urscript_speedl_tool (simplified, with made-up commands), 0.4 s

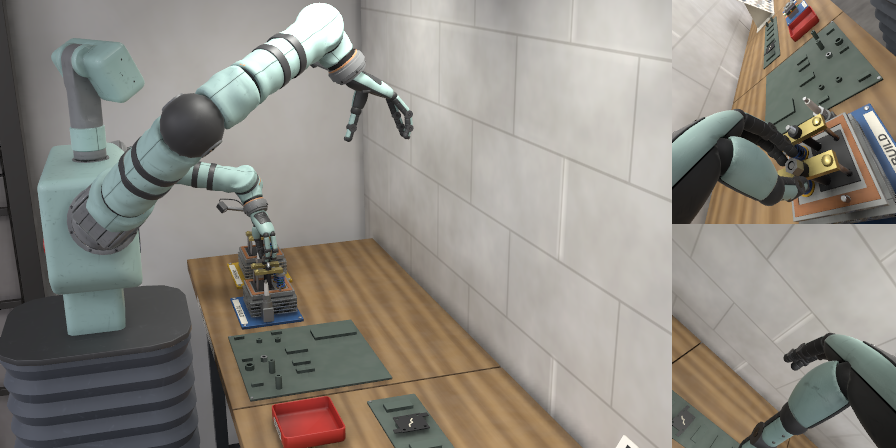R 62 292 1414, 0 100 0, 97 0 24, 81, tips 13 -10 103, 18 89 104, 3 90 105. L -204 735 2042, 0 100 0, -61 0 79, 21, tips 13 -22 105, 20 -56 106, 6 -56 105. Base. Camera 1756, -1 30 95, 100 3 0

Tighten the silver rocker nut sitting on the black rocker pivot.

right: speedl(in_tool([0.000, -0.002, 0.000, 0.00, 0.00, 0.00]), a=5)
right: rq_move(0)
right: set_thumb([0.000, 0.000, 0.000])
right: set_index([0.000, 0.000, 0.000])
right: set_middle([0.000, 0.000, 0.000])
left: speedl(in_tool([0.005, -0.001, 0.001, -0.02, 0.00, -1.77]), a=5)
left: rq_move(187)
left: set_thumb([0.000, 0.000, 0.000])
left: set_index([0.000, 0.000, 0.000])
left: set_middle([0.000, 0.000, 0.000])
set_base([0.000, 0.000, 0.000])
